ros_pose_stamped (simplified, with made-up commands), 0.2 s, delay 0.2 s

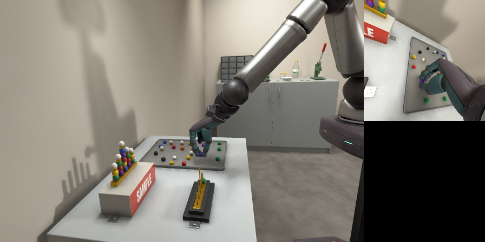R 604 9 47, 0 0 -100, 79 -62 0, 6, tips 15 35 125, 24 56 126, 6 57 125, -10 40 61, -21 40 55. Base. Camera 691 768 365, -3 -96 -26, -100 5 -5
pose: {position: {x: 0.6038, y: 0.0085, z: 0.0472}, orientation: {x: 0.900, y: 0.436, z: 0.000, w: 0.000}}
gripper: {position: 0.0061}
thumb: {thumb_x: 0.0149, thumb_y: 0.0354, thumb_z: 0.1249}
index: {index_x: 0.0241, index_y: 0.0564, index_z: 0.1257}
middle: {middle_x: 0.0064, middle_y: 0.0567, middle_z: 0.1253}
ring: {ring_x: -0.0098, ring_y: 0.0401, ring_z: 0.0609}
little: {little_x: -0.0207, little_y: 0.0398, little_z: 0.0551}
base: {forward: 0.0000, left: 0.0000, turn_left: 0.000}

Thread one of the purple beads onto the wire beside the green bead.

pose: {position: {x: 0.6161, y: 0.1167, z: 0.0872}, orientation: {x: 0.811, y: 0.585, z: -0.002, w: 0.001}}
gripper: {position: 0.0000}
thumb: {thumb_x: 0.0159, thumb_y: 0.0495, thumb_z: 0.1207}
index: {index_x: 0.0220, index_y: 0.0486, index_z: 0.1227}
middle: {middle_x: 0.0057, middle_y: 0.0503, middle_z: 0.1222}
ring: {ring_x: -0.0098, ring_y: 0.0410, ring_z: 0.0572}
little: {little_x: -0.0210, little_y: 0.0405, little_z: 0.0525}
base: {forward: 0.0000, left: 0.0001, turn_left: 0.000}
